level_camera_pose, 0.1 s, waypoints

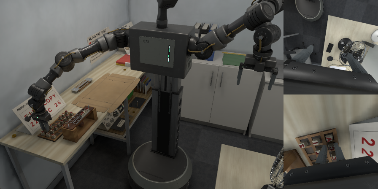R -633 939 1132, 0 100 0, -93 0 37, 25. L 464 475 844, 0 100 0, 91 0 -41, 110. Base. Camera 976, -1 52 85, 100 2 0
R342735533500600500407500537025 L616619461500600500591500459110 B500500500

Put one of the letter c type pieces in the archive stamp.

R342736533500600500407500537025 B501500500
